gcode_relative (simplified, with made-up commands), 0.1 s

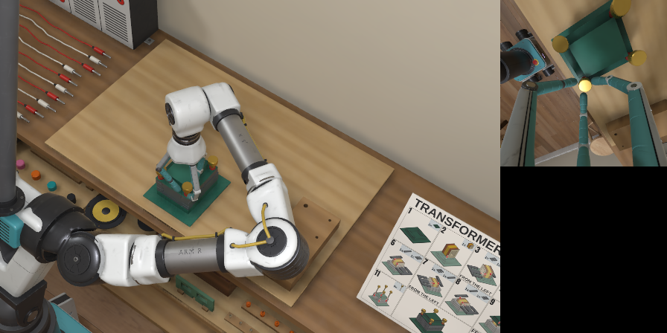R 417 -190 917, 0 0 -100, 53 -85 0, 28, tips 0 -21 199, 20 12 199, -16 9 198. Base. Camera -334 -824 2343, 51 31 -80, 60 -80 6

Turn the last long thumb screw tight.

G91 G1 X0.0 Y0.0 Z0.0 A0.0 B0.0 C0.0 S2.9
M100 (thumb) 0.0 13.8 -6.3
M100 (index) -16.7 -9.7 -9.7
M100 (middle) 16.4 -9.7 -9.8
